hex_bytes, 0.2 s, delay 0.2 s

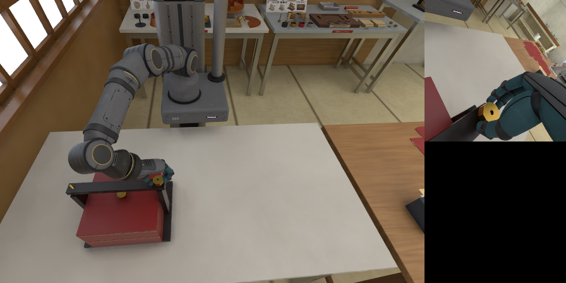R -134 536 299, 0 100 0, 90 0 43, 26, tips 13 19 105, 20 58 105, 5 57 106. Base. Camera 754, 3 77 64, 100 -4 0

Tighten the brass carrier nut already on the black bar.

7F78027F97FF808CC3E388008797EE8028067F68008087EC800800800
